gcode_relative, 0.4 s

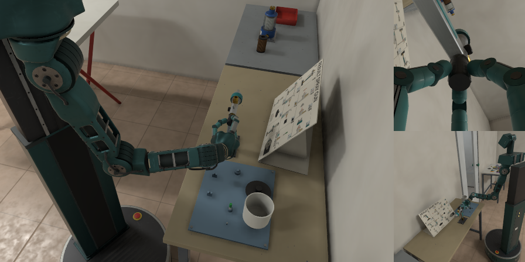R 240 478 970, -51 86 -1, -50 -28 82, 22, tips 0 -19 153, 17 10 152, -17 10 152. Base. Camera 718 -205 1735, -49 52 -70, 71 70 2

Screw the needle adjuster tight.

G91 G1 X0.0 Y0.0 Z0.0 A-9.0 B16.1 C-1.2 S5.1
M100 (thumb) 0.0 3.4 -2.1
M100 (index) -3.3 -2.3 -2.5
M100 (middle) 4.4 -2.8 -2.4
